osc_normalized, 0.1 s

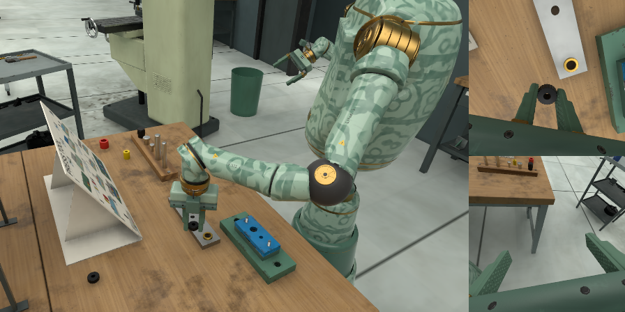R 272 -483 238, 74 36 -57, 62 -70 37, 110. L 393 401 87, 1 1 -100, -98 -21 -1, 26. Base. Camera 200 1022 699, 14 -84 -52, -97 -21 8

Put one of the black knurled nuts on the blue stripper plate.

[0.000, 0.000, 0.000, 0.000, 0.000, 0.000, -1.00, -0.132, -0.097, 0.028, -0.001, 0.001, -0.121, 0.62, 0.000, 0.000, 0.000]
